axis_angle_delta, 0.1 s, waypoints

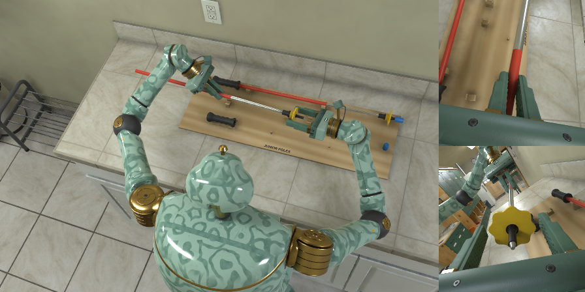R 529 -76 201, 11 99 -3, 93 -11 -35, 72. L 556 201 197, -7 -67 -74, -100 9 1, 13. Base. Camera -293 -273 1523, 42 26 -87, 33 -94 -13

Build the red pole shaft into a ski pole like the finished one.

right position: 0.0 0.0 0.0; rotation: -0.08 -1.00 0.03 30.4
left position: -0.1 0.0 0.0; rotation: 0.12 0.99 0.00 4.2; gripper: 0.0
